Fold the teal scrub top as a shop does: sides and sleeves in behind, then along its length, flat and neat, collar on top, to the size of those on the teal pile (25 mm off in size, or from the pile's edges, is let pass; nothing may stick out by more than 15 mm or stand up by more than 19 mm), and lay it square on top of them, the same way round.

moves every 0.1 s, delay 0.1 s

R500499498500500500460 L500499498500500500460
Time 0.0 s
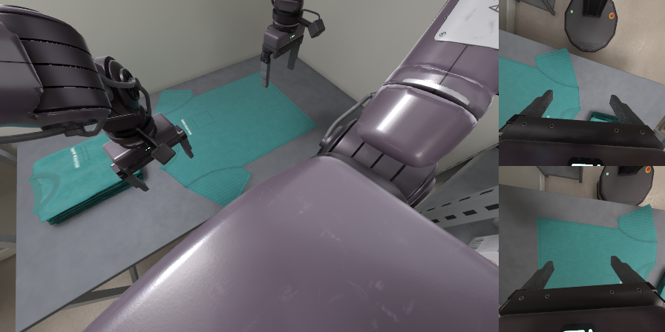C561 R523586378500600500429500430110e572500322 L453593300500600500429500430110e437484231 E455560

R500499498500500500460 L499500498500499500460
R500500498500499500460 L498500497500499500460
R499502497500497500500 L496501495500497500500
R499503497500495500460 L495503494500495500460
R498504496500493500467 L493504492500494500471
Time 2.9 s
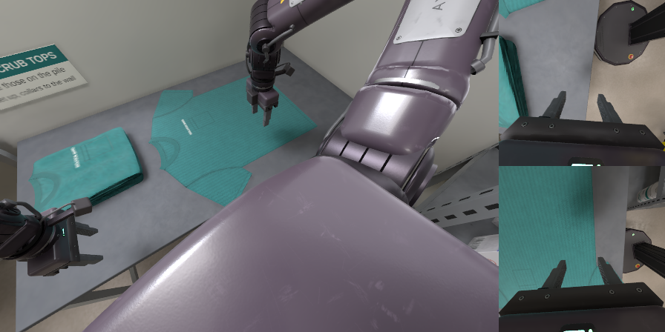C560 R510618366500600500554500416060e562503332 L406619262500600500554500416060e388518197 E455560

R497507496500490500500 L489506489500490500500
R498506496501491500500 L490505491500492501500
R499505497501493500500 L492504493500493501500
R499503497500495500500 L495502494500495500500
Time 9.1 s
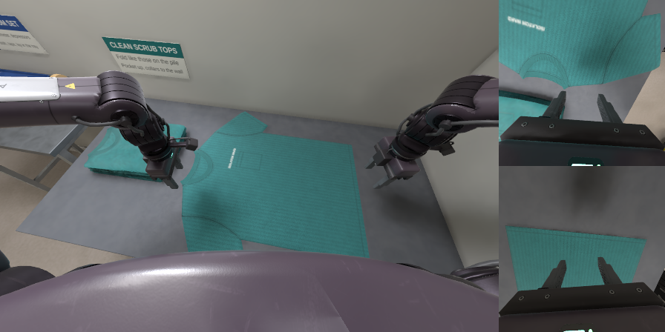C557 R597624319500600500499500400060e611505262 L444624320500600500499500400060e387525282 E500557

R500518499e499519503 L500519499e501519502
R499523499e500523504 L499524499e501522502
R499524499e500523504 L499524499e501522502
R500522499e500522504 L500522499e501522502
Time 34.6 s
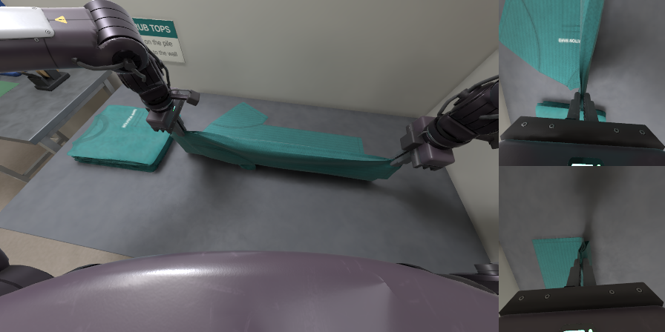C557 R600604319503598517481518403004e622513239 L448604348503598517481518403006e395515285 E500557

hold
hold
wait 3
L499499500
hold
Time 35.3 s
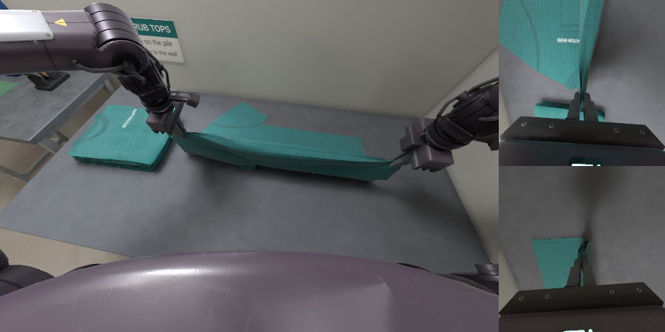C557 R600604319503598517481517403004e622514239 L448604348503598517481518403006e395515285 E500557

L499499499
hold
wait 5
R499500497 L499499498
R499500495 L499500496
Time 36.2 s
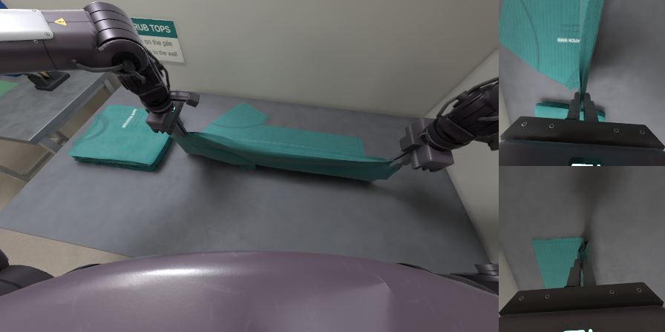C557 R600604319503598517481518403004e622514239 L448604348503598517481518403006e395515285 E500557

R499500493 L498501493499500500500
R498501490499500500500 L498501490
R498502487 L498502487499500500500
R498503485 L497503486
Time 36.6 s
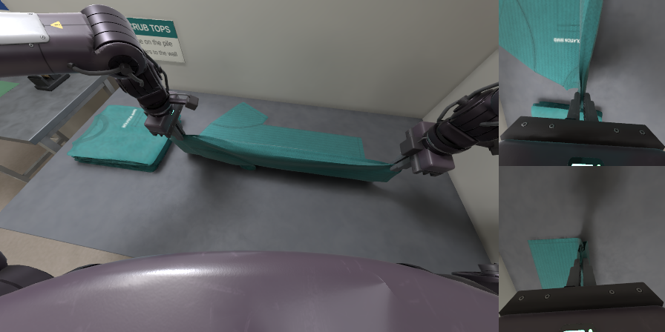C557 R600605316503599516481517403004e622514238 L448605345503599516481517403006e394515284 E500557

R497504484499500500500 L496504484499500500500
R496505482 L496506482498500500500
R497507481498500500500e498497493 L496507481e495501495
R497508481 L496508480498499500500
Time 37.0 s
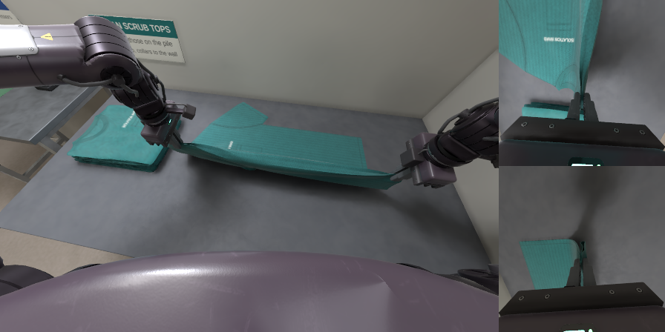C557 R598607309503599515481515403004e622515233 L446607338503599514481514403006e391517281 E500557

R497510480499500500500 L496510480
R496512480499500500500 L496512480499500500500
R496514479 L496514480499500500500e492512497
R496515480499500500500 L496516480499500501500e491516498
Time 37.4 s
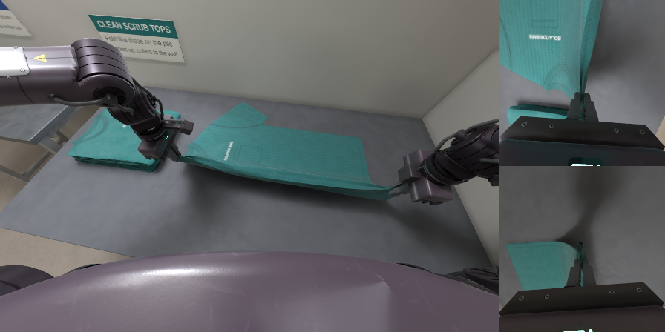C557 R597613301502599513481513403004e621513229 L445612330503599512481513403006e388519279 E500557

R496516480498500500500 L496517480498500501500
R497517481 L496517481
R497517481499500500500 L496518482499500500500
R497517481 L497517482e492514497
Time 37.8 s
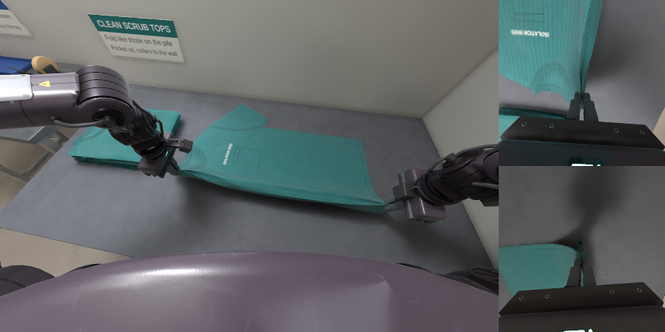C557 R595620292502599511481511402004e621513227 L443620321502599510481510402006e384524277 E500557

R497516482 L497517482499500500500e492518498
R497516483499501500500 L496517483
R498514485e510522492 L497515485
R499513487e516542481 L498513488e495514497
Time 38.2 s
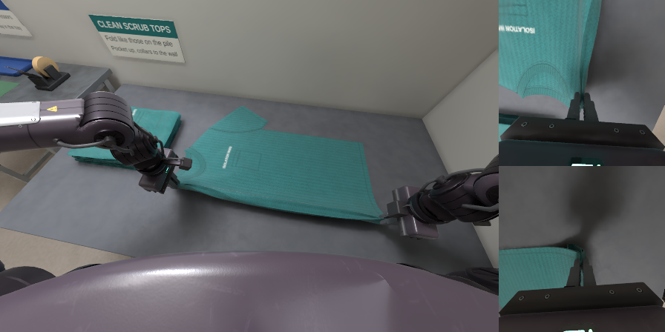C557 R594628285502600509480509402004e621513226 L442628314502600509481509402006e381531276 E500557

R499512489e514548480 L498511489499500500500e495515497
R498511489e509544484 L498510489
R497510489499499500500e505537487 L497510490
R498510490e503532487 L497511490
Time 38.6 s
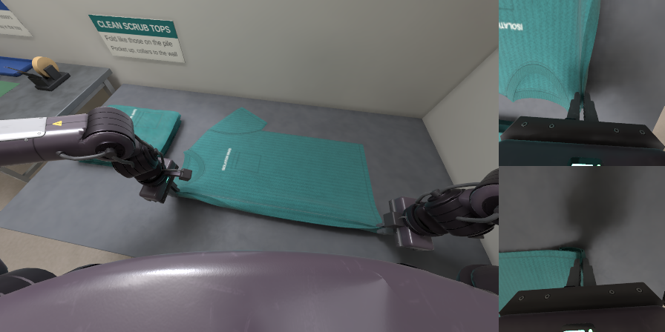C557 R593633281502600509481509402004e626531218 L441633310502600508481508402006e378536274 E500557

R498510490e501529487 L498510490e498509497
R498509492e499522491 L499509491e496511497
R498507492e499516491 L498507493e498510497
R498504495e499509495 L498504495
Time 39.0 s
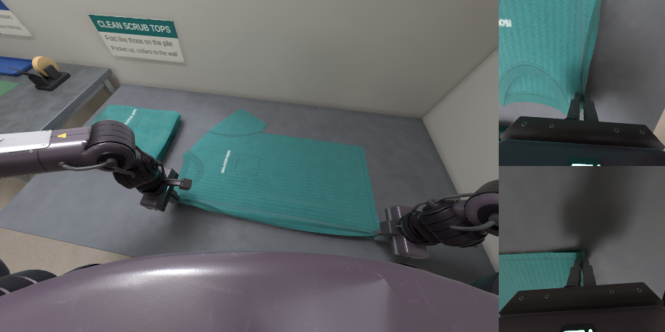C557 R593638277502600509481509402004e626543212 L441637306502600508481508402006e377540273 E500557

R499503496e500506499 L499503496
hold
hold
L499500499
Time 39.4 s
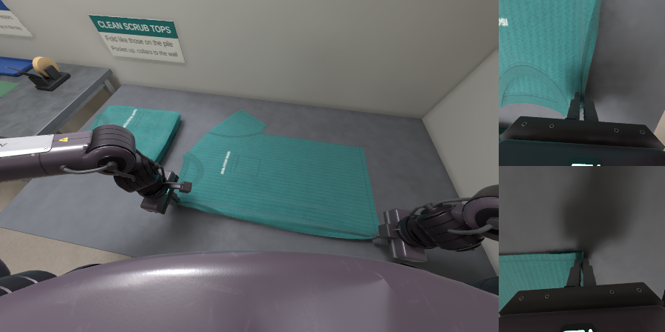C557 R592639276502600508481509402004e625546210 L440639305502600508481508402006e377541272 E500557

hold
hold
R500499500500500500540 L500500499500500500540
R500500500500500500540 L500500499501501501540
R500500500500500500540 L499500500501501501540
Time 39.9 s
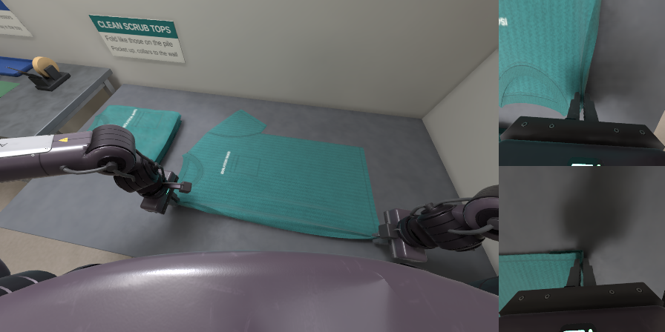C557 R592639276502600508481509402004e625546210 L440639305502600508481508402006e377541272 E500557

R500500499500500500540 L499500499500500500540
R500499498500501500540 L500500498499499500540
R499499497498501500540 L500500497498500500540
R499499496497500501528 L499499496497500500527
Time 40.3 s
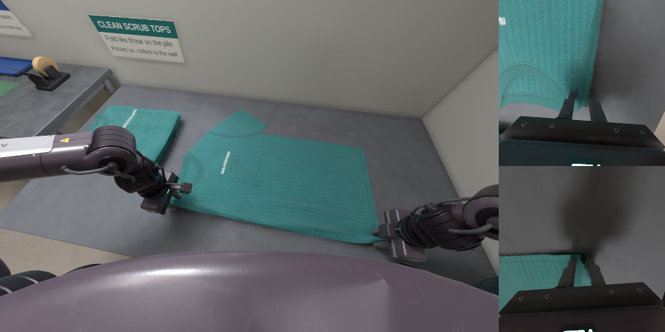C557 R593639276502600508481508402031e625546210 L440639305501600508481508402033e377541273 E500557

R499499495496499501500 L499498495496500501500
R499497494495500501500 L499497494495500501500
R499496494494500501500 L499496494493500501500
R499493496492500501500e506498519 L499493496492500501500
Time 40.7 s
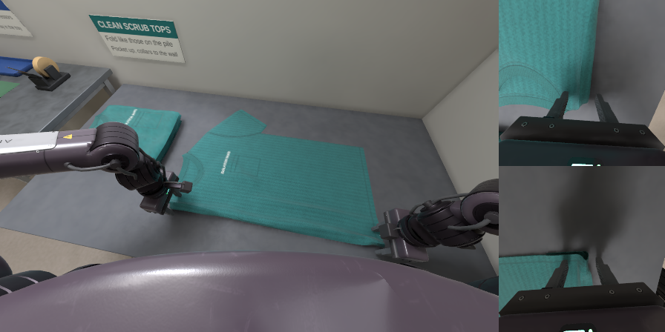C557 R592639275500600503481503402052e627546213 L440639303500600503481503402051e378540275 E500557

R499489498491500501500e507498523 L499490498492500502500
R500486500492500501500e505500520 L500486501493500502500
R501484502494500501500e503493517 L500483503494500501500
R501482506496500501500e502484518 L501481507496500500500
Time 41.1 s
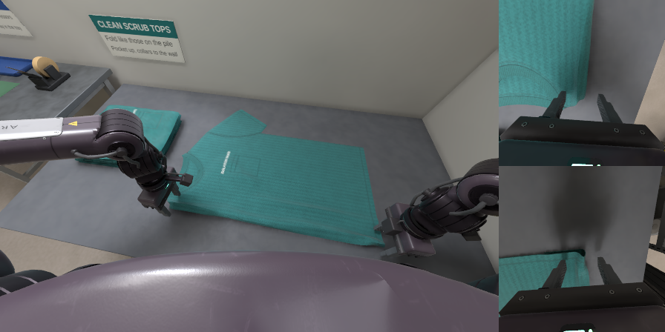C557 R592634274498599490481490402059e629545220 L440634302498600490481490402060e381538278 E500557

R502480513e501481520 L502480514e511483508
R503481523501500500500e501485521 L504482522e512481510
R504484530503500499500e501492521 L505485529503500500500e512486511
R506488536505500499500e502498521 L506488535505500499500
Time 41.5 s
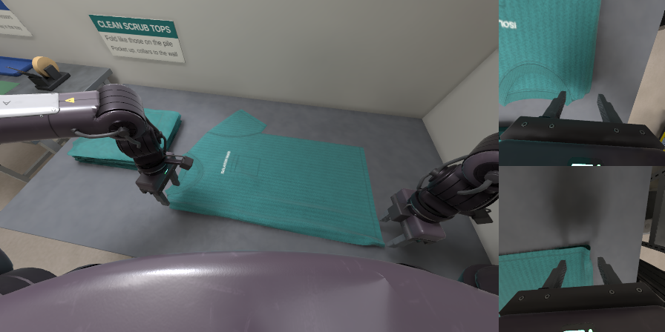C557 R593626280497599487481487403059e630538228 L441626309498599487481487403060e385531282 E500557

R507492539507500499500e502504520 L507492538506500499500
R506496535506500499500e502506519 L506496534506500499500
R505498527504500499500e501506518 L504499527504500499500
R503499516e501503512 L502499516
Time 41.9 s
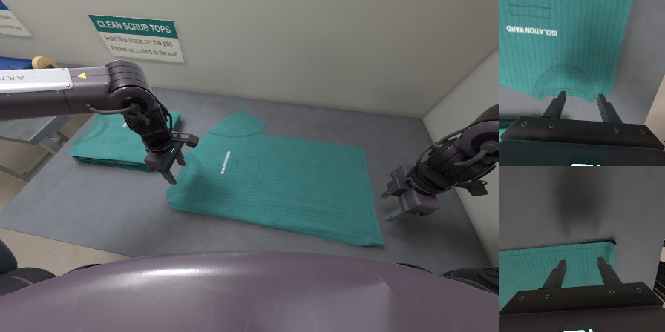C557 R596622296499600495480494402059e630538236 L444622324499600495481494402060e389528286 E500557

R501499506e501502505 L501499506501500500500
Re501503501
R499498498501500500500 L499499498501500500500
hold
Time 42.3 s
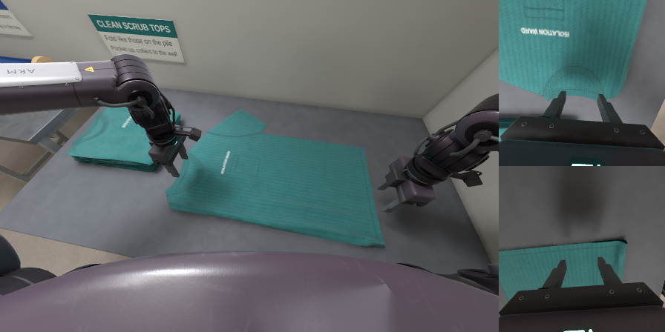C557 R597622300499600496480496402059e630538239 L445622329499600496481496402060e391528288 E500557

L499500500
R500500501 L500500502
R501500503e501506505 L501500503
R502500507e501503507 L502500507
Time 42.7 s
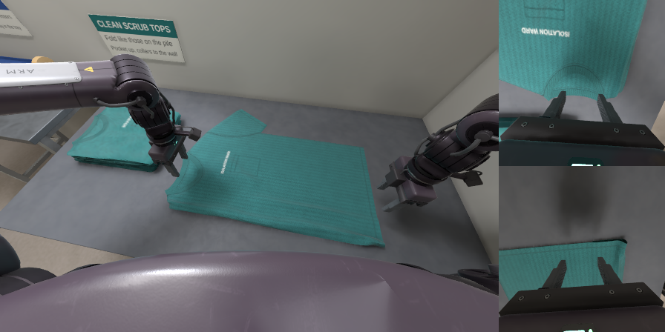C557 R597622300499600497480496402059e630539239 L445622329499600497481496402060e391528288 E500557

R503500511501500499500e500500510 L502500512501500500500
R504500516e497490516 L503501518
R504500520e493472521 L504502521501501500500
R503503523501500500500e488464526 L505503524
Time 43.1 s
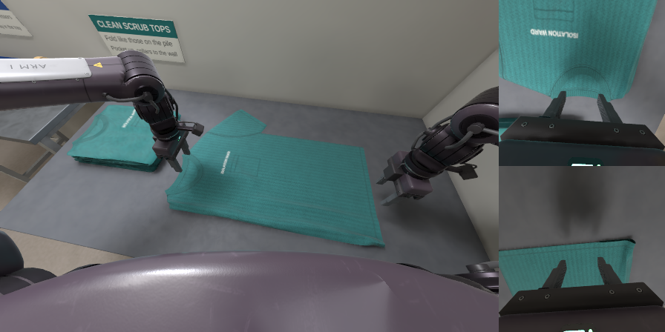C557 R598623306500600497480497402059e630537244 L446623335499600497481497402060e394528291 E500557

R504504525502500500500e487469526 L505504526501500499500
R504504525502499500500e488480525 L505506526502500499500
R504505526 L505506527
R505507526502500500500 L506507527
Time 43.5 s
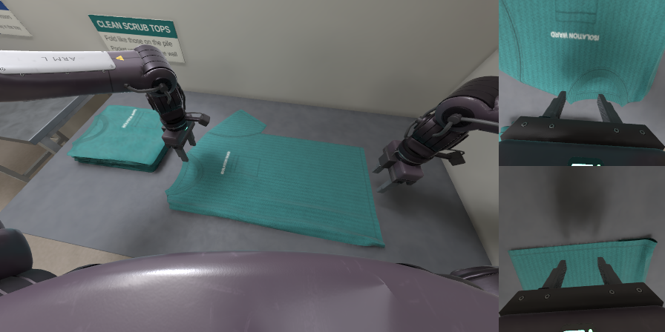C557 R600625317500600499481499402059e625525254 L449625346500600499480499402060e401528297 E500557

R505508526 L506508527501500500500
R505511524 L505511525
R504514522 L504514524
R503515518 L503516520501500499500
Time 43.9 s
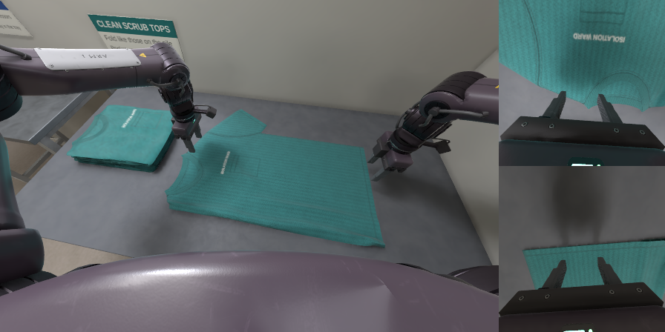C557 R603629329500600500481500402059e620522265 L451629359500600499480499402060e410531303 E500557

R502516514 L502517515
R502516508 L501516509
R501514504 L501515504
R500511501 L500513501
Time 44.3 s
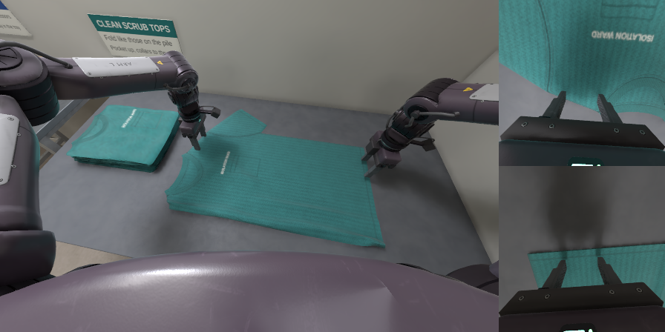C557 R604637335500600500481500402059e616524273 L453636366500600500480500402060e417537307 E500557

R499507499 L499509500
R499504499 L499504499
L499501499
hold
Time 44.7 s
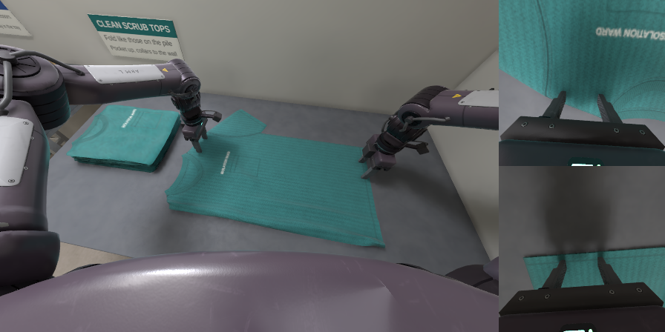C557 R604641336500600500481500402059e616526276 L453641367500600500480500402060e418539308 E500557

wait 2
L499500499
R500500499 L499502499
R500501499 L499503498
R499501499 L499504499
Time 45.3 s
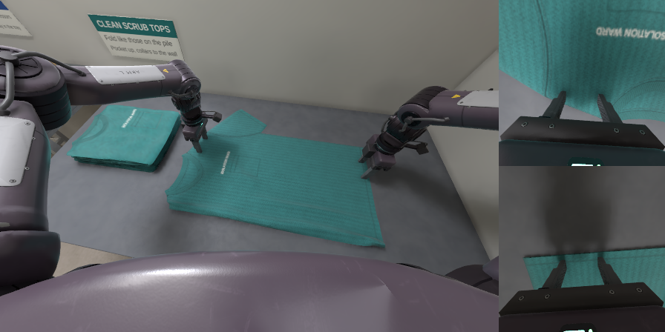C557 R604641336500600500481500402059e616526276 L453641367500600500480500402060e418539308 E500557

R499501499500500499500 L499505499
hold
R499502499 L499504499
hold
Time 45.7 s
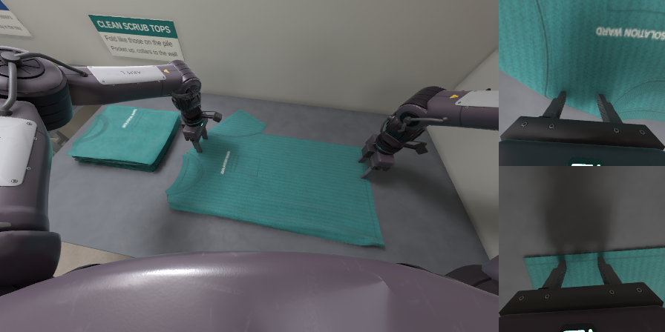C557 R604641337501600500481500402059e615526277 L453641367500600500480500402060e418540309 E500557

hold
L499503499
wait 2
R500501499500500500490 L499503499500500500490
R500501499500500500490 L499503499500500500490
R499502499500500500490 L499503499501500500490
hold
L499504499500500500490
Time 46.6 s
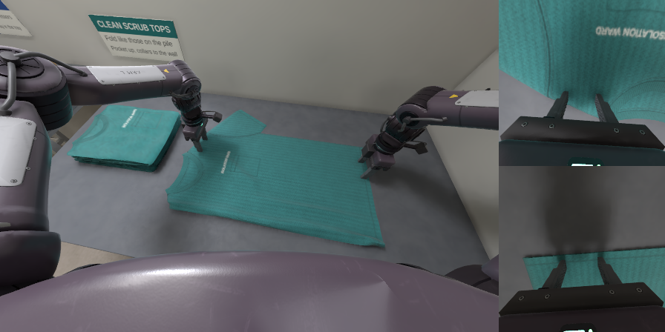C557 R604641337500600500481500402059e615526277 L453641367500600500480500402051e418540309 E500557

L499504499500500500490
L499503499500500500490
hold
R500501499500500500490 L499504499
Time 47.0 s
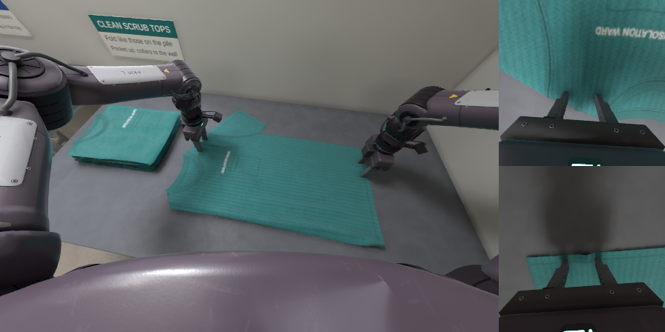C557 R604641337500600500481500402050e615526277 L453641367500600500480500402049e419540309 E500557

R500502498500500500490 L499504499500500500490
R500502499500500500490
hold
R499502499500500500490
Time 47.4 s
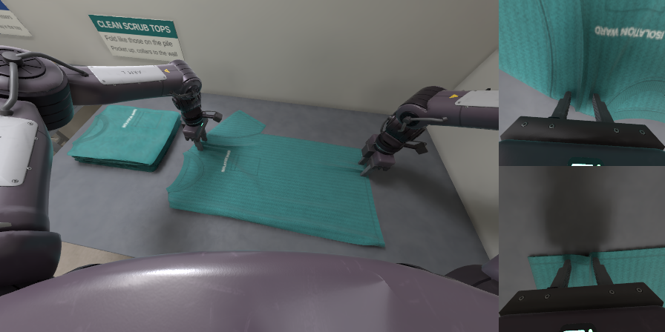C557 R604641337500600500481500402040e615526277 L453641367500600500480500402041e419540309 E500557

L499505498
L499505498500500500497
hold
L499504499
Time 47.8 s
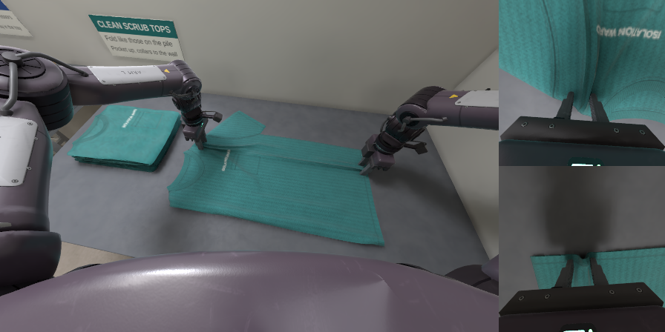C557 R604641337500600500481500402031e615526277 L453641367500600500480500402030e419540309 E500557

hold
hold
hold
L499504498501500500503
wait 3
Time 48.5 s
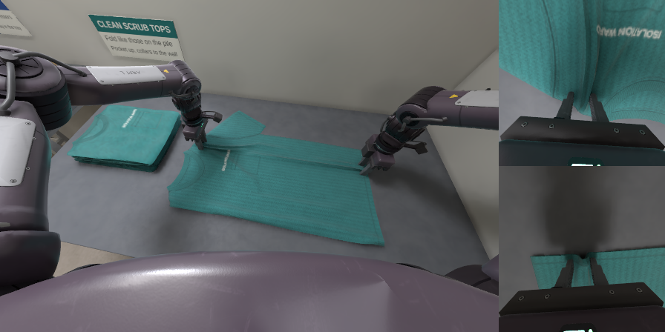C557 R604641337500600500481500402031e615526277 L453641367500600501480501402033e418540308 E500557

L499504498499500500497
hold
hold
R500502498500500500490 L499504499500500500490
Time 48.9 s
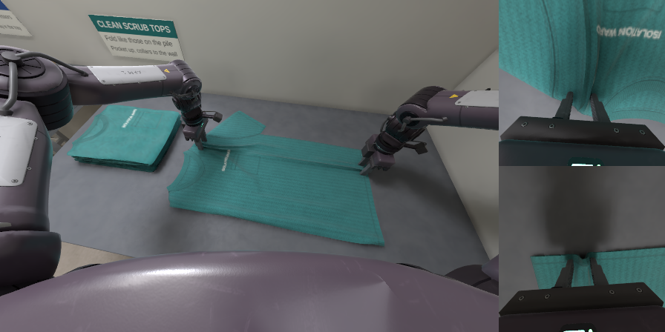C557 R604641337500600500481500402031e615526277 L453641367500600500480500402031e419540309 E500557

R500502498500500500490 L499504499500499500490
R500502499500500500490 L498503499500499500490
L498503498500500500490
R500502498500500500490 L499503498500500500493
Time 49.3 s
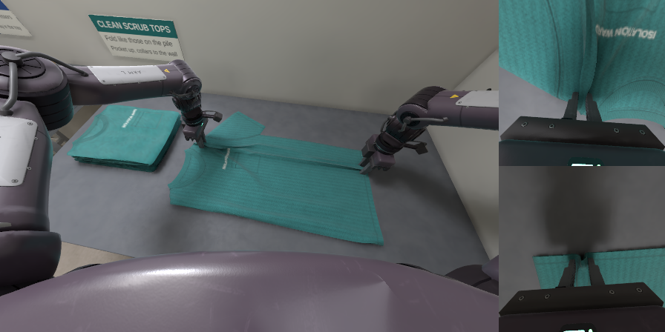C557 R604641337500600500481500402021e615526277 L453641367500600500480500402011e419540309 E500557

R500502498500500500490 L499503499500500500494
R500502498500500499490 L499504499
R500502499500500499493
R500502499500500500494 L499503499
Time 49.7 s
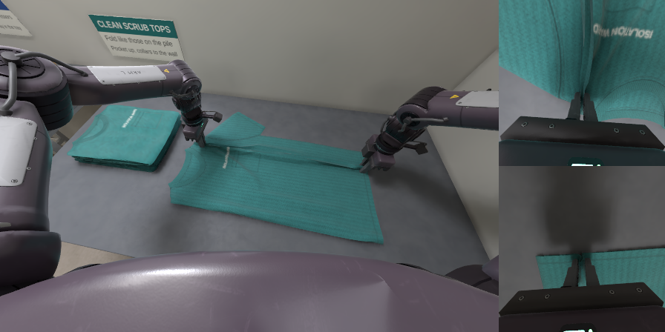C557 R604641337501600501481501402006e616526277 L453641367500600500480500402005e419540309 E500557

L499503499500500500490
hold
hold
R500502499500500500490 L499504499
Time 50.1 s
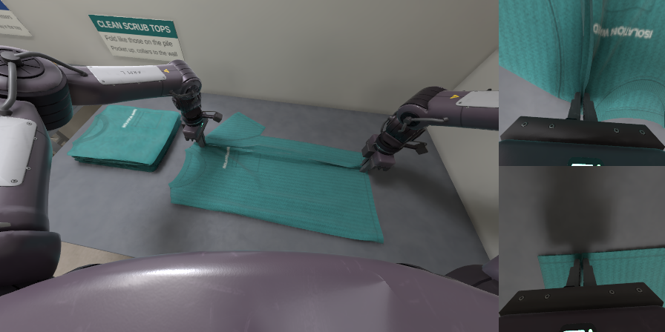C557 R604641337500600501481501402005e616526277 L453641367500600500480500402004e419540309 E500557

hold
hold
L499503499
hold
L499504499
hold
hold
L499503499
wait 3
R500501498
R500500497 L498502497
R499498495 L498500495
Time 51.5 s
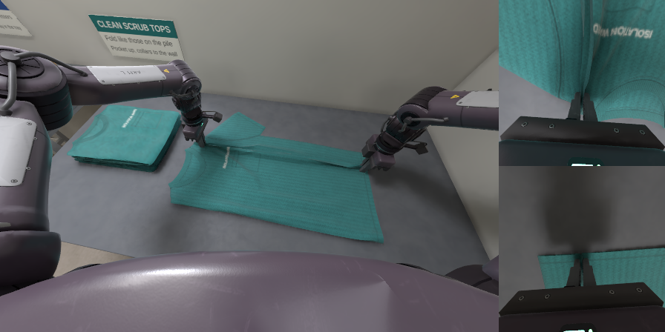C557 R604641337500600501481501402004e616526277 L453641367500600500480500402004e419540309 E500557

R499496493 L497497494
R499493491 L497494492
R498490490 L497491490
R498488489499501500500 L497489489
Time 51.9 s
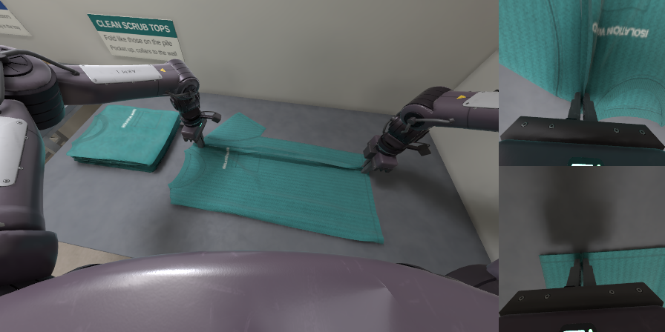C557 R604640334500600501481501402004e617525273 L453640365500600500480500402004e416538307 E500557

R498488489 L497488489
R498487488 L496487488
R498485487499500499500 L497486487499500500500
R497483486498500500500 L497484486498500501500
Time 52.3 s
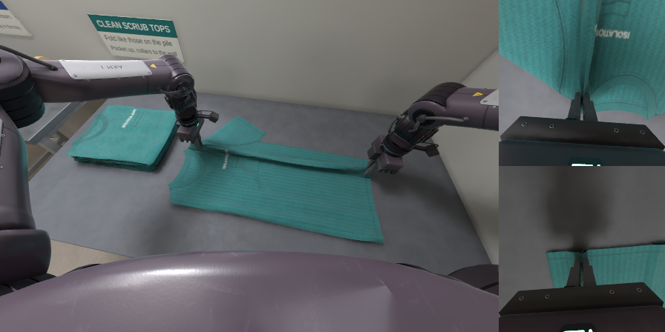C557 R603635329500600500480500402004e619524268 L452635360500600500480500402004e411535304 E500557

R497482485498500500500 L497483485498500501500
R497481485497500500500 L496481485497500500500
R497480484497500500500 L496480484497500500500
R497479483497500500500 L496479484497500501500
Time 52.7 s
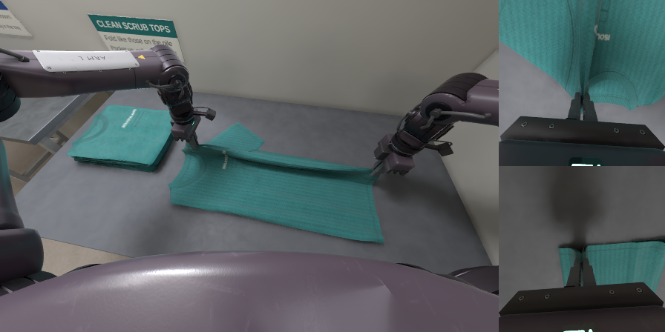C557 R602628325500600497480497402004e621522262 L451629355499600498480498402004e408531301 E500557

R497478483497500501500 L496479483497500501500
R497478483497500501500e498490491 L497478482497500500500e498485493
R496478481496500500500e494483492 L496478481496500500500e500481492
R496477480496500500500e490477493 L496478481496500501500e501480492
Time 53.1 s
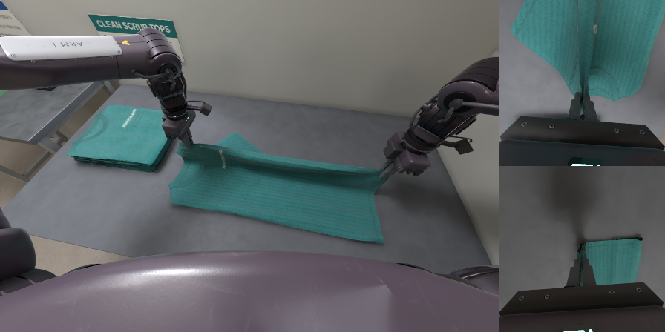C557 R601618317499600493481492402004e622519256 L449618347499600493480493402004e405525298 E500557

R496477480496500501500e490477492 L496478480496500501500e503479492
R496476480495500501500e488476491 L495477479495500501500e503479490
R496477479495500500500e487478491 L495477479495500501500e503479490
R496477479496500500500e486477490 L496478479495500501500e502482490
